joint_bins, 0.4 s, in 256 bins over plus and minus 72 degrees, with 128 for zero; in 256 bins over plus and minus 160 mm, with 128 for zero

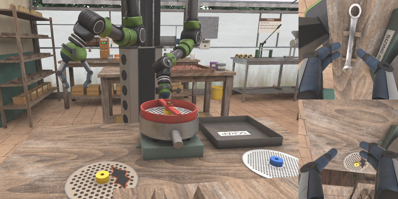R joints 59 -18 121 -29 -75 -133, 195 -512 1033, 0 -1 -100, 27 96 0, 50, tips 0 -34 146, 12 33 147, -12 33 147. L joints -71 -5 79 -32 -48 -123, 233 -112 847, -4 3 -100, 86 -51 -5, 35, tips 0 27 145, 12 -25 147, -12 -25 147. Torso joints 843. Base. Camera 1016 -774 1189, -78 57 -26, 59 81 0

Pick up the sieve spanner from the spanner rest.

128 128 128 128 128 128 101 128 128 128 128 128 128 128 128 128 128 133 113 122 137 136 57 128 125 128 128 130 127 128 130 128 128 128 128 128
